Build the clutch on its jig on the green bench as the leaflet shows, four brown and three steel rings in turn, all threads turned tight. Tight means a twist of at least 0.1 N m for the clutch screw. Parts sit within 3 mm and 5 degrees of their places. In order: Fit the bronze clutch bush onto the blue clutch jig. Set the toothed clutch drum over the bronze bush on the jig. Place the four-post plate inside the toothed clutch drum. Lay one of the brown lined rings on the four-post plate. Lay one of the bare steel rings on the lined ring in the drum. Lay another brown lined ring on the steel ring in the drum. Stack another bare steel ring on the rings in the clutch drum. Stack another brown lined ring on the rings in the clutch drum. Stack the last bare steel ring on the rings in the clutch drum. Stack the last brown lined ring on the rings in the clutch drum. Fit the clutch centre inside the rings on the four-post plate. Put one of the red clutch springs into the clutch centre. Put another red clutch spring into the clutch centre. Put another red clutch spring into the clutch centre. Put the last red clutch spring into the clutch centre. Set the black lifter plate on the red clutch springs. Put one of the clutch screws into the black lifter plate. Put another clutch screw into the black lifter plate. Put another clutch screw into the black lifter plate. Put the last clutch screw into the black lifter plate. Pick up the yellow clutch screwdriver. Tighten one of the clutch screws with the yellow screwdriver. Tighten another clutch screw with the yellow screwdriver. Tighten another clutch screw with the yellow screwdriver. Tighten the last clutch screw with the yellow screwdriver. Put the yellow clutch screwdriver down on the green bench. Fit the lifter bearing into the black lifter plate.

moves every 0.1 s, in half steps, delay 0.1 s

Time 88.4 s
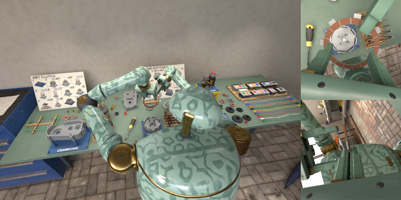C542 R507639418446534423519594528002e582646409 L503639411521594528595488471063e427611371

L505516504
L500504500500500500524
L500498497
L501496498
L501496498
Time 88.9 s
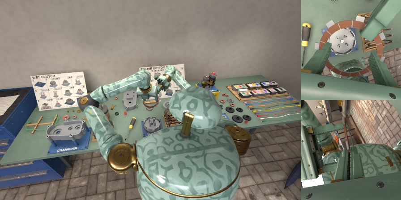C542 R507639418446534423519594528002e582646409 L504643412521594529596487474069e428613372

hold
hold
R500500500501500498514
hold
hold
hold
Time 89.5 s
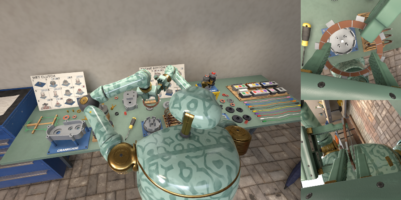C542 R508639418447534423520594528016e582646409 L504643412521594529596487474070e428613372

R503498500
R511490515
R524484531
R529478537
R530484533502500501500 L500502497
R531504519514492499500 L500522497496494502500
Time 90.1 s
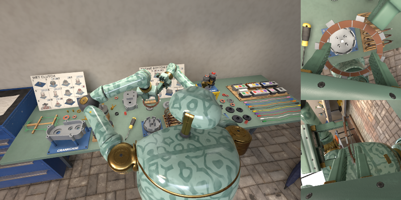C542 R511637423447534423520594528016e582640410 L504643412521594529596487474070e428613372

R537530505529484493500 L500548497491488505500
R545548499543476489500 L500580497484480510500
R554558498550472487500 L498604496478472513500e523528525
R558562499554470488500 L500618494476468513500e528538529
R560562501556470487500 L498624493473468511500e527550528
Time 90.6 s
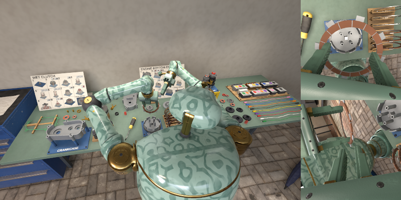C542 R521645425461558428518581555016e589633412 L504658412512597521599491489071e431617375

R558560502554468485500 L499620492473468511500
R557560504554468485500 L499612492475470508500
R556558505554470485500 L501584496483480504500
R556556505553470487500 L501556496
R556554505553470487500 L501526496499498502500
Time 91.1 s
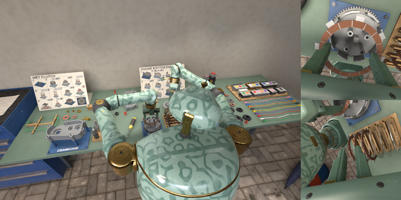C542 R536662426485590458505543590016e604632412 L504688410501600500599499516071e437629381

R553550505553470487500 L500508497500500500500
R543542505546474489500
R533532504533480491500 L500498500
R519518503517490496500
hold
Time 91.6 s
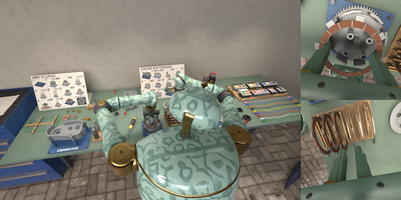C542 R548674428499600497484502599016e617634409 L504691410500600499599500516071e437631381

hold
R498498499500500500500
hold
R500498497
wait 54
R490514499 L508514506
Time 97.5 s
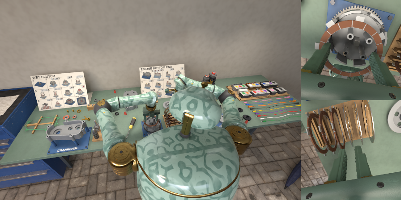C542 R549675428500600500483500598016e618634409 L504691410500600499599500516071e437631381

R480530496501500498500 L512528513503502500500
R473544495 L512536513
R474544497 L508530506
R483540496 L502526501
R494536498 L500526500
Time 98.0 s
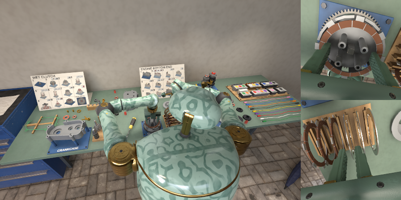C542 R544683427500600500483500598016e614639409 L506698412501600500599499515071e440635382

R500534497 L500526500
R501528498 L501522498e500524497
R501516498 L500512497
R500504500500500500484 L498504499500500500492
hold
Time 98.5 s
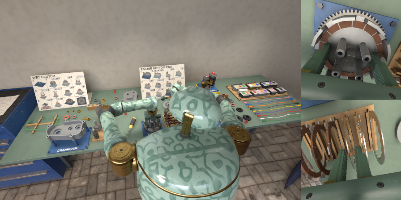C542 R543690427500600500483500599015e614644409 L506704412501600500599499516071e440640382

hold
R500500500 L501498498
Re498508499 L501494498
L500478500
R500496500 L500456500501502498500
R500476500 L504424498503508500500
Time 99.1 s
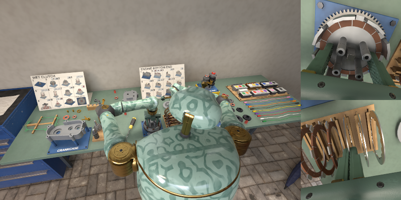C542 R544690427500600499483501599001e613645409 L506702412501600500599499515063e440639382

R498450499 L508400496507516501500
R498416499502500501500 L515388494514532502500
R498394499499502502500 L521388491523548501491
R495394496492506504500 L525390489525558498500e494454492
R491412492483510504500 L526392491527558496500e494468492
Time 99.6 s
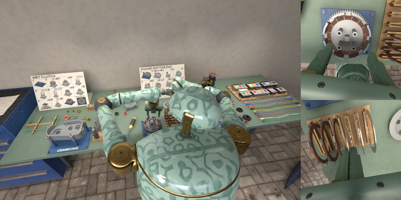C542 R543675427500600499483501599001e613635410 L509678412502599510600499493061e439624382

R485436490472516505500 L528394492524556494500
R481458489462520508500 L526402491522552492500
R475478487453526513500 L521422491516542493500
R472492484446530515500 L515448494511528493500
R470502486442534514500 L510474498505514497500
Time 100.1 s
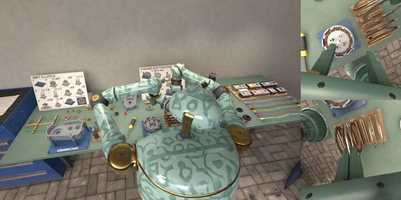C542 R539660425492596473498527596001e607629411 L515652409516595527585500448054e437616379

R469506487442534514500 L504490498501506498500
R468508489442534514500
R466508487442532514500
R468506489443532515500
R468506491444532513500
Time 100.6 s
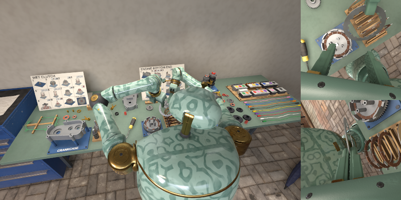C542 R531661422468568434517573566001e601642411 L516649409520594528582500442054e437616379

R472504492450528513500
R477504496460524511500
R487502497476514506500e490542487
hold
hold
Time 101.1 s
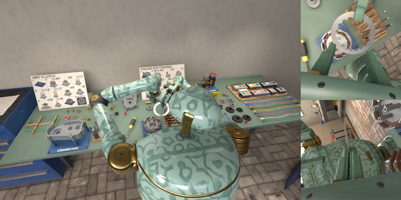C542 R525662421446534423519594528001e598658407 L516649409520594528582500442054e437616379

hold
L506514505502502501500
L511532512502506501500
L517550517503510503500e513550516
L520558520504512501500
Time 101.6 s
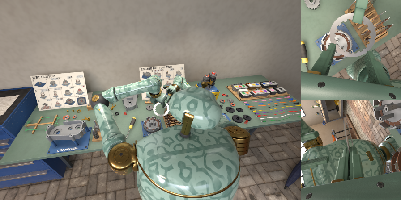C542 R525662421446534423519594528001e597659407 L518652410520594528581501441054e438619380

L519554518504510501500
L512542513502506501500
L508532509
L506524505
L503512503
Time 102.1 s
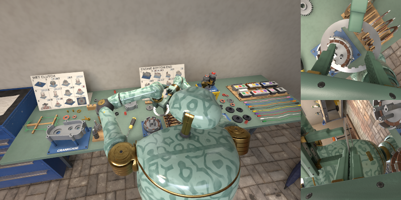C542 R525662421446534423519594528001e597659407 L521664414521594528576503435054e441630383

L502504501503500500524
L500498500
L500496497500500500500
hold
hold
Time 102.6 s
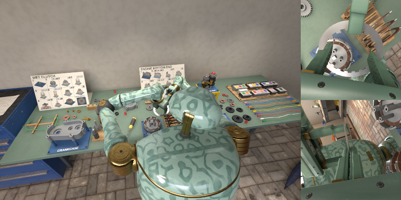C542 R525662421446534423519594528001e597659407 L522666415521593529576503435064e442631383

hold
R500500500500500500515
hold
hold
hold
R502496501
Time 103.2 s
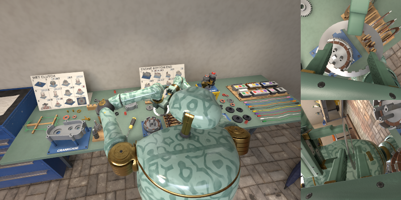C542 R525662421446534423519594528016e597659407 L522666415521594529576503435065e442631383

R513490516
R524484531
R529480537
R527484530504500498500 L498502499499502502500
R527498505519490495500 L490514497495514503500
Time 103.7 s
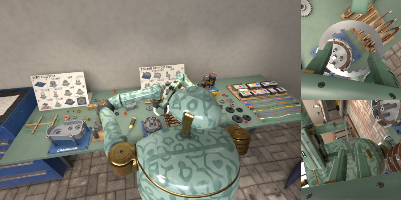C542 R529659427446534423519594528016e598652409 L522666415521594529576503435065e442631383

R531516479536478491500 L480530493489528509500
R535526464553470487500 L470544493486542514500
R539528460560466485500 L464552490483548517500e498538496
R541530461561466486500 L461554491483552520500
R541528461561464486500 L460554492485552524500
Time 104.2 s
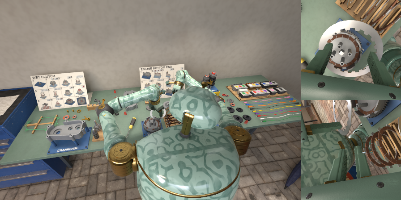C542 R538664421467567434516573566016e606646410 L515676413517598512552502414065e440637382

R541526464561464483500 L460554495489552525500
R541526464561464483500 L460554495491548524500
R538524467561466486500 L473546495494532516500
R537520468560466485500e536484491 L487536497496514507500
R533516470553470487500 L498520499
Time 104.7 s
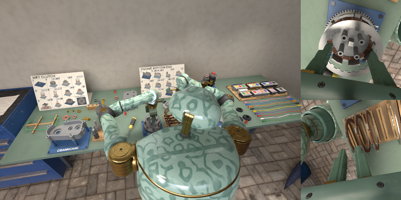C542 R548671412492596475497525597016e619641408 L506689412501600500516500401065e440644381

R525512477543474489500 L500506500
R514506486526484493500
hold
R501500498
hold
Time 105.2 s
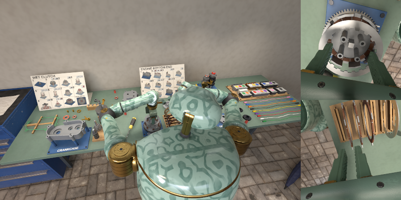C542 R553674408500600501483499598016e623638407 L506691412501600500515500401065e441645381

hold
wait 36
R498502499 L500502500
R490514497 L500516500502498501500
R480530496e485506506 L501532498
R475540495e482510506 L500536497499498502500
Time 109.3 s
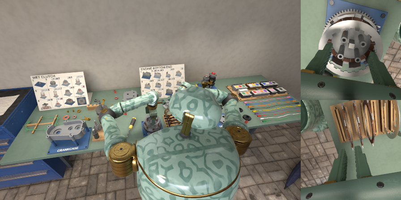C542 R552675408500600500483500598016e622639407 L506692413501600500516500401065e441646381

R474542497500502500500 L498530499
R484540497 L500524500
R494536498500500500500 L501526498e504526493
R500532497 L501524498e504526493
R501528498 L501520498
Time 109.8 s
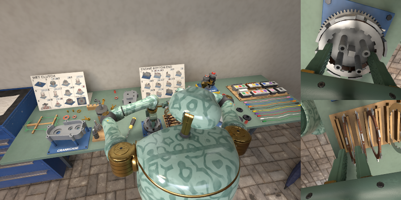C542 R547685407500600500483500599016e619644407 L506701413500600499517499401065e442652380

R501516498 L501512498
R500504500500500500484 L500504500502500501492
hold
L500498497500500500500
hold
